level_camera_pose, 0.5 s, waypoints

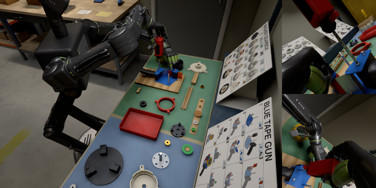R 57 536 958, 23 96 -16, 61 -1 79, 36, tips 12 19 124, 22 68 125, 5 71 125, -13 73 121, -27 86 110. L 143 719 945, 18 76 -63, -20 65 73, 0, tips 21 -44 80, 17 -48 124, 6 -43 75, -10 -40 66, -22 -39 60. Base. Camera 799, -5 70 71, 100 7 0
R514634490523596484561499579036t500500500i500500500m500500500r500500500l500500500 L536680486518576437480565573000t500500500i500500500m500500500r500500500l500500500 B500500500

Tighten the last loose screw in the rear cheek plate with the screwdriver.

R515632489523596483563499578021t519548478i498479493m499486495r500493498l499500500 L536682487517576438480565574000i502511495
